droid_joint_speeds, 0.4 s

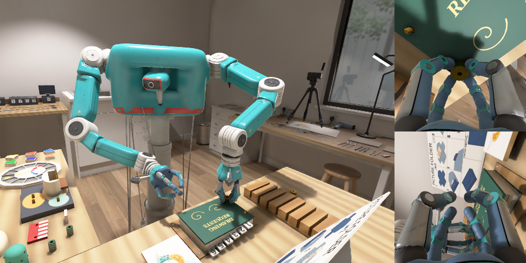R joints 29 12 -68 77 -73 -39 -31, 499 38 109, 88 48 -3, -33 55 -77, 20, tips 0 -17 123, 17 0 123, 0 17 123, -17 0 123. L joints 65 42 -87 83 77 -66 171, 474 216 56, 0 1 -100, 41 -91 -1, 23, tips 0 19 124, 20 0 124, 0 -18 125, -17 0 123. Torso joints 557. Base. Camera 1086 -28 477, -94 20 -29, 19 98 5

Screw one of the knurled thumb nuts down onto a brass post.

[0.00, 0.00, 0.00, -0.01, -0.01, 0.00, 0.01, 0.84, 0.000, 0.000, 0.000, 0.000, 0.000, 0.000, 0.000, 0.000, 0.000, 0.000, 0.000, 0.000, 0.07, 0.00, -0.13, 0.00, 0.06, 0.09, -1.38, 0.95, 0.000, -0.026, -0.009, -0.032, 0.000, -0.014, 0.000, 0.032, -0.011, 0.018, 0.000, -0.013, 0.002, 0.000, 0.000, 0.000]
